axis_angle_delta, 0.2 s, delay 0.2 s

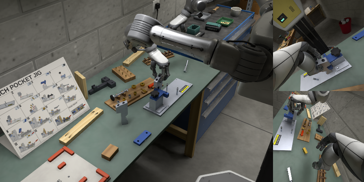R 607 -309 1056, 0 0 -100, 58 82 0, 51, tips 13 17 134, 25 85 136, 7 85 135, -11 44 71. L 527 25 999, -1 0 -100, 100 -5 -1, 15, tips 16 -35 134, 26 -66 135, 6 -66 135, -11 -47 60. Base. Camera -49 1101 1806, 45 -67 -59, -83 -55 0

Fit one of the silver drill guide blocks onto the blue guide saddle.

right position: 0.0 0.0 0.0; gripper: 5.1; thumb: 0.0 -0.1 0.0; index: 0.0 0.0 0.0; middle: 0.0 0.0 0.0; ring: 0.0 0.0 0.0
left position: -0.2 0.0 -0.8; rotation: 0.47 -0.51 -0.72 0.7; gripper: 0.0; thumb: -0.2 -1.8 -0.6; index: -0.2 1.0 -0.3; middle: 0.0 0.9 -0.4; ring: 0.0 0.0 0.0
base: 0.0 0.0 0.0
